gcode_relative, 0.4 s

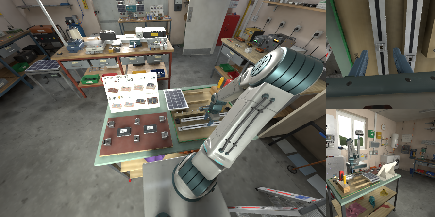R 380 -251 83, -1 0 -100, 100 0 -1, 49. Base. Camera 0 137 737, 64 -11 -76, -17 -99 0

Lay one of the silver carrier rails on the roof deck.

G91 G1 X0.1 Y-4.0 Z-32.1 A0.1 B0.0 C0.6 S44.7
